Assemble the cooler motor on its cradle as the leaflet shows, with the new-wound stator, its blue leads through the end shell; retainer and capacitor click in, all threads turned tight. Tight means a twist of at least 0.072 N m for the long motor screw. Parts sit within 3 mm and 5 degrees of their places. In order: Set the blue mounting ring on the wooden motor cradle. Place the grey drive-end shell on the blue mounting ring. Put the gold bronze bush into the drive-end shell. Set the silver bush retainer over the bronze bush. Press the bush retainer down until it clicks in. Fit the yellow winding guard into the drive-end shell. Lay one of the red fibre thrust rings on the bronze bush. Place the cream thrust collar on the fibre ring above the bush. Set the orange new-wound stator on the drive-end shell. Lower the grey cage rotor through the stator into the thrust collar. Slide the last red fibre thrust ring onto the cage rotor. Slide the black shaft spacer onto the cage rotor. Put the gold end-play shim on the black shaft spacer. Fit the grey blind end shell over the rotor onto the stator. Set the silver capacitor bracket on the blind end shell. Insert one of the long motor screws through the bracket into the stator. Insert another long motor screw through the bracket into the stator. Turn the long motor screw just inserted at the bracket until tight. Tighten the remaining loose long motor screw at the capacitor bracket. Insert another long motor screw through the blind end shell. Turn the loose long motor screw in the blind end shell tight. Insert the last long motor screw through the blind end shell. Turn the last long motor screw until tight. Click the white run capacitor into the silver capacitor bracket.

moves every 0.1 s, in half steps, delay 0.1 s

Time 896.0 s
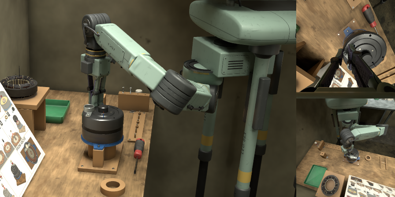C521 R465646617500600500574500433013e523612553

R496502502500414500500e529448513
R496502502500398500500
R496502502500394500500e514472508
R494502500501398501500e494508497
R493502499501398501500e497502500
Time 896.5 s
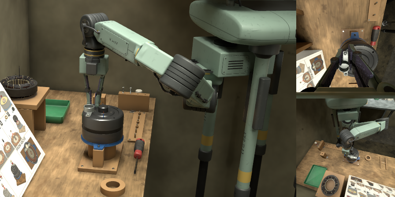C521 R464646617501600500600499500014e527602556

R494502497500398500500e501498501
R494502497500398500500e496508499
R496502496500398500500e500502500
R497502494500398500500e501500499
R498504493500398500500e504500498
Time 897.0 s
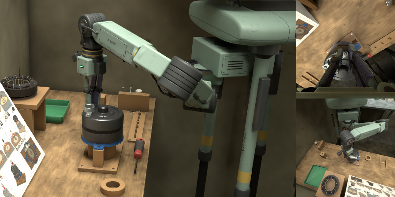C521 R462646617500600500558500582014e526603556

R500504494500412500500e503504497
R501504496500450500500
hold
hold
R500502500499502499493
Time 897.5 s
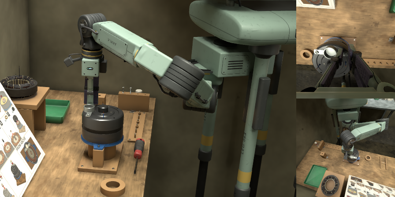C521 R462646616500600500500500600014e527602556

hold
hold
R500502500
hold
R501502501500526500500
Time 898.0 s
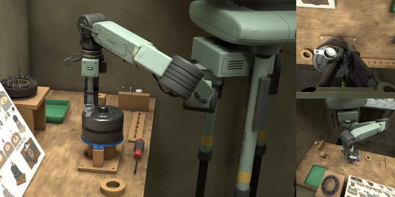C521 R462646616500600500501500600008e527602556

R502502504500568500500
R503502506501596499500
R503502506501602499500e476540491
R504502504500602500500e484524496
R504502504500604500500e500506497
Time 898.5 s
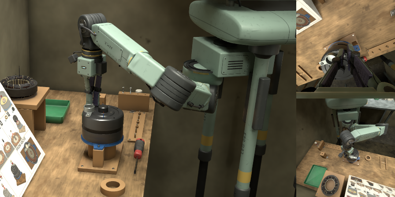C521 R462646617500600500557500582008e522610554

R506502503501606499500e500506497
R506502503501606499500e503502497
R507502501500602500500e504500498
R506502500500600500500e506502497
R507502498500602500500e507498498
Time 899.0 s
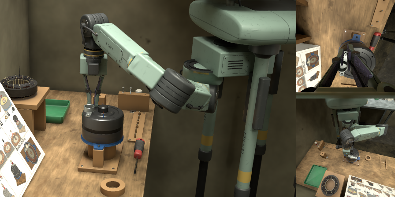C521 R463646618500600500600500500008e522611554

R506502497500602500500e507498498
R504502498500574500500e508494500
R501502499501536499500
hold
hold
